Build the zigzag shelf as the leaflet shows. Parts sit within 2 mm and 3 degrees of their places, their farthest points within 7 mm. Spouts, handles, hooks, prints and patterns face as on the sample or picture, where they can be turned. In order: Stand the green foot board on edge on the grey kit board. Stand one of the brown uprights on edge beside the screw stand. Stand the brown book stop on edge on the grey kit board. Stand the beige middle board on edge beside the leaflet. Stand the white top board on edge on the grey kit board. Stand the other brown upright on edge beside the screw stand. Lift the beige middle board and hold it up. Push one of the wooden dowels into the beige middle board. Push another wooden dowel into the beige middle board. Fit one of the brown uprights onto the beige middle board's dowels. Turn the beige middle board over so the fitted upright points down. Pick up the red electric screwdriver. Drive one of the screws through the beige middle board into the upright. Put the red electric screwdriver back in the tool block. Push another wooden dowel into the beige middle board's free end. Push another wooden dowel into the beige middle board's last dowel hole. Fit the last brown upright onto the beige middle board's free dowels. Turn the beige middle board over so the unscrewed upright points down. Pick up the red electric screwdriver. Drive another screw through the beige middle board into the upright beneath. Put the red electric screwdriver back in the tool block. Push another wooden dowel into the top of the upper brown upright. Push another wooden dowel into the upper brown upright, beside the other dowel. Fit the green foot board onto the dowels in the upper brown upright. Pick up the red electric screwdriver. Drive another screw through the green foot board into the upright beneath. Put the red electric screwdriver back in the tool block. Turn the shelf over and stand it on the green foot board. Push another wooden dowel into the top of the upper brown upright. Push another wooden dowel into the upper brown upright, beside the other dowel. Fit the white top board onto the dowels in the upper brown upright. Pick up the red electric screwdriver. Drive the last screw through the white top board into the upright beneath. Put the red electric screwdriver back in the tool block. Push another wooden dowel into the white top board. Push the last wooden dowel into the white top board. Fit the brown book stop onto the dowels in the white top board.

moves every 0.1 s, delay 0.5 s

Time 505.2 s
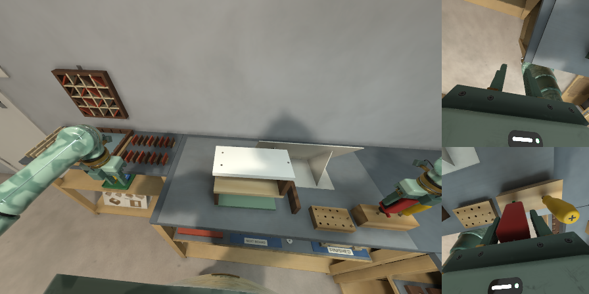C546 R662644316500600501600500491060e633554258 L408629326500600500600500493036e381583260 E505546

R493459499
R483465498499499501500
R473474498499499501466
R465489497
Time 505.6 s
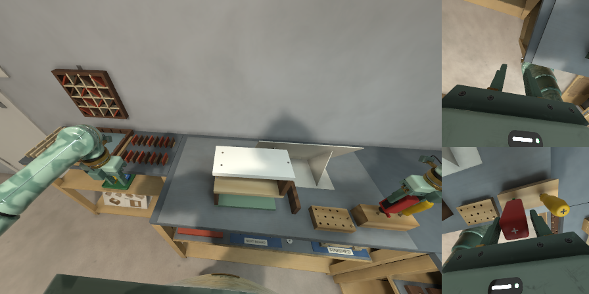C546 R662634316500600502600500491060e636550254 L408629326500600500600500493036e381583260 E505546

R462504497499500500462
R466521498
R475533499
R484543499e497508513
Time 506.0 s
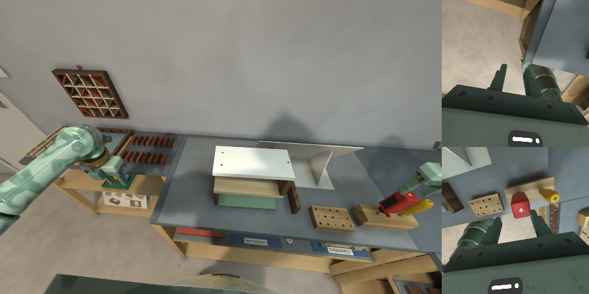C546 R655619316500600501600500492055e638544247 L408629326500600500600500493036e381583260 E505546

R490549500
R493551500
R493550500
R493547500
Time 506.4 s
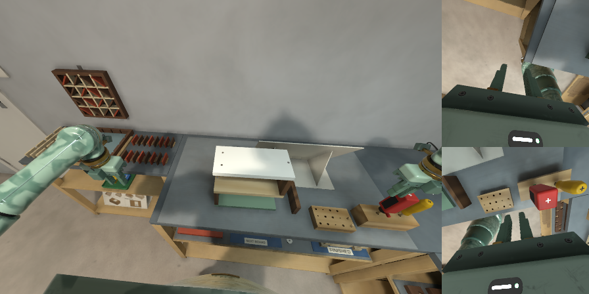C546 R642626315500600501600500492017e639546246 L408629326500600500600500493036e381583260 E505546

R494542500
R496531500
R497519500
R499509499
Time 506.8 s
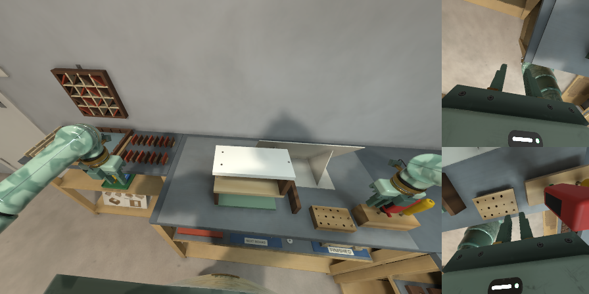C546 R637647315500600500600500492017e635551254 L408628326500600500600500493036e380582260 E505546

hold
hold
R500499500
hold
